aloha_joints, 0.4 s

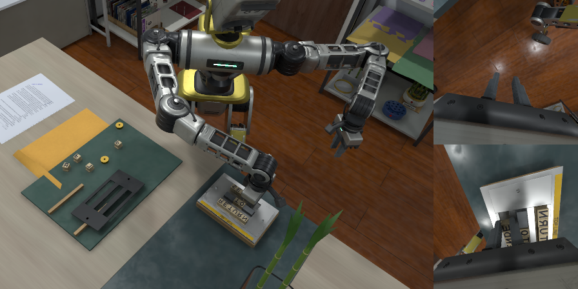R joints 90 -9 -100 56 -76 80 12, 456 114 59, -11 9 -99, 78 -61 -14, 17. L joints 77 100 -73 128 -85 92 -54, 280 400 120, 0 0 -100, -99 -14 0, 28. Torso joints 301. Base. Camera 1073 -147 1075, -63 11 -77, 2 99 13
[1.346, 1.750, -1.278, 2.236, -1.492, 1.604, -0.934, 0.26, 1.578, -0.164, -1.742, 0.980, -1.333, 1.401, 0.213, 0.16, 0.301, 0.000, 0.000, 0.000]

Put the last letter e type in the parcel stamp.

[1.346, 1.749, -1.278, 2.236, -1.492, 1.604, -0.934, 0.26, 1.612, -0.193, -1.800, 1.043, -1.404, 1.386, 0.313, 0.12, 0.301, 0.000, 0.000, 0.000]
